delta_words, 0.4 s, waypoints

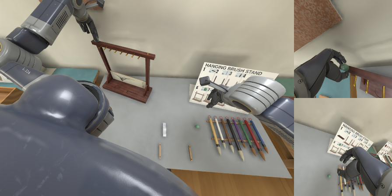R 293 394 228, -1 100 -1, 55 1 83, 28, tips 15 25 125, 24 68 126, 6 68 126, -10 40 66, -22 39 60. L -309 304 623, 0 100 0, 35 0 -94, 29, tips 15 -24 125, 24 -68 126, 6 -69 125, -10 -39 64, -22 -40 57. Base. Head 34 57. Camera 675, 0 84 54, 100 0 0

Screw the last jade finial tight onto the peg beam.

R right 0 tipaway 0t500500500i500500500m500500500r500500500l500500500 L up 1 away 1 ccw 32 close 12t500493500i500506500m500505500r500499501l500501503 B500500500
